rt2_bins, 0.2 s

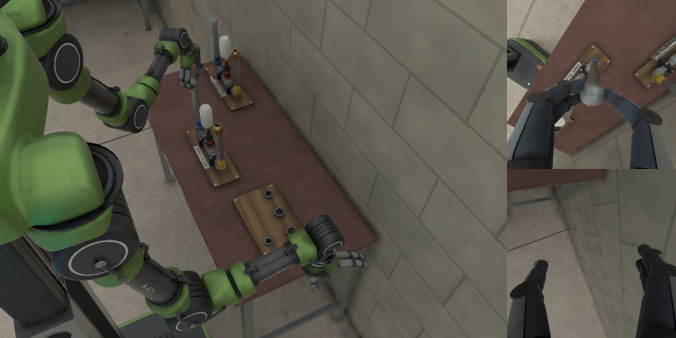R 582 -235 1008, 55 -11 -83, 82 -13 56, 126, tips 0 -75 146, 12 74 147, -12 74 147. L 496 650 1038, -4 -3 -100, 80 60 -4, 26, tips 0 25 144, 12 -18 146, -12 -19 146. Base. Camera 155 -636 2129, 26 58 -78, 90 -43 -1

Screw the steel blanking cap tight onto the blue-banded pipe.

0 128 128 128 128 128 128 0 128 128 128 128 128 128 128 128 128 128 129 125 130 129 124 232 128 128 128 128 128 128 128 128 128 128 128 128
